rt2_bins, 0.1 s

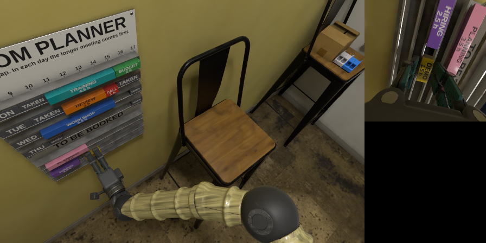R 977 209 819, 94 34 0, 0 0 100, 40. Base. Camera 574 82 1633, 48 -26 -84, -32 -94 11

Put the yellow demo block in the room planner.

0 128 128 128 128 128 128 163 128 128 128
